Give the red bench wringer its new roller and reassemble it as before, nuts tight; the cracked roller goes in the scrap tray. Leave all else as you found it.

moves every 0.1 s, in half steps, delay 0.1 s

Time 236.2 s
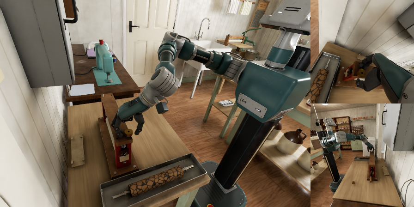C533 R481600351499600502401500483043t514519624i524577625m506577625r490541559l478540553e520541436

R516500529500460500500r500499504l500500502
R526500555r500500502e508498569
R531500548l500500502
R537502528i498492499r500500501l500500502
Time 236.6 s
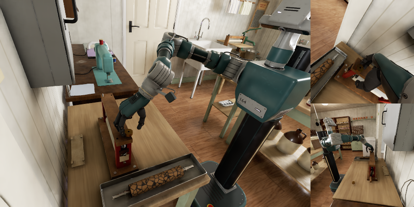C533 R483600357499600502411500454049t515517624i525584626m506577625r490540565l479539557e521542450

R545500494i499488499
R548498463i500490499l500500502
R543498440
R526502435i502501501
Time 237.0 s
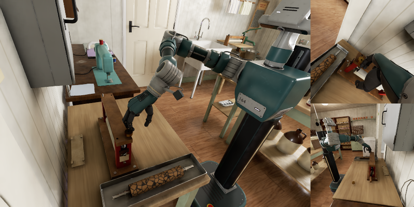C533 R489601360499600502411500455044t515517624i521574625m506577625r490540566l478539558e521541451

R500506443i501503501m502506502
R468508466i500504500m502508502
R443500500i500503500
R436496522m501500500
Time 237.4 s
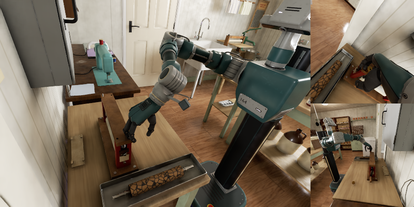C533 R490601347499600502411500454044t515517624i524575625m506577625r490540566l478539560e520541441

R459496522m500499500
R488498506
hold
hold
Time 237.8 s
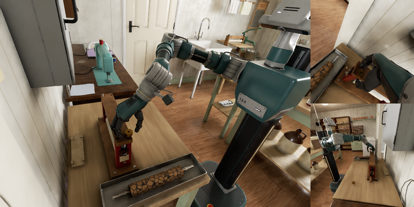C533 R481601351499600502411500454045t515517624i524577625m507577625r490540566l478539560e520543443

hold
hold
R514500531
R527500560
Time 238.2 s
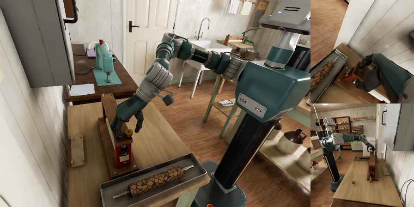C533 R481601351499600502411500454045t515517624i524577625m507577625r490540566l478539560e520543443

R532498554
R535500526i499492500e505496526
R543500490i500489500e501490496
R548500463i501491500
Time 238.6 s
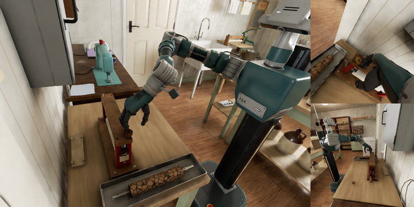C533 R487601361499600501411500455047t515517624i523580626m507577625r490540566l478539560e521542454

R546500439i502495500
R526502432i502502500
R502506441i500503500m501506501
R471508468i500504500m502508502
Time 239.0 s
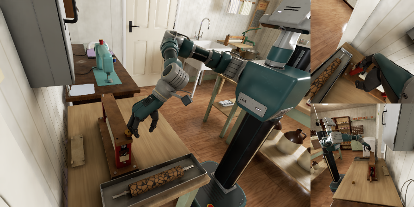C533 R494600350498600501411499455041t515517624i524573625m506573625r490540566l478539560e520540445

R460502510m501503500
R464496541m501500500
R472496557m499499500
R484500561m497491499
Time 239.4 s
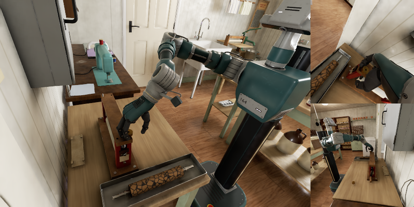C533 R486601350499600502412500453048t515517624i524576625m509584626r490540566l478539560e520542444

R510500547m498490499
R531500526i497487499m499497499
R544500491i499486499m500501500
R548500463i500489499
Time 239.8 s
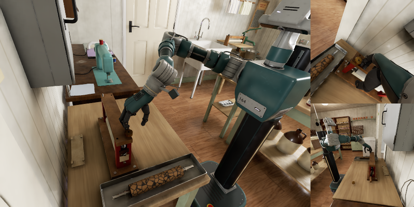C533 R487601361499600501411500455045t515517624i522579625m506575625r490540566l478539560e521542454

R542500441e494490451
R526502435i501502501e495492444
R504506441i501505501e494504451
R474508465i501505501m502509503e496508472
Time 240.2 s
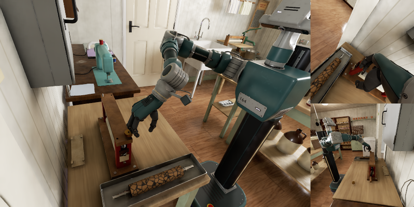C533 R494600350498600501411499455040t515517624i523572625m505572624r490540566l478539560e520540445

R458502509m501505501
R463496542m500501500
R474496558i500501500
R488500559m497492499
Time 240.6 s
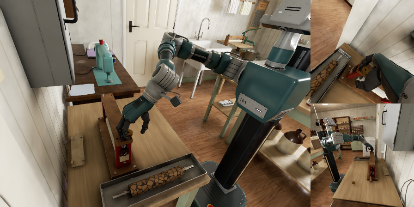C533 R485601352499600501412500453050t515517624i525579626m508585627r490540566l478539560e520542444

R510500547i497493499m499491498
R531500526i497487499m500497499
R544500491i499486499
R548500463i500490499m500501500
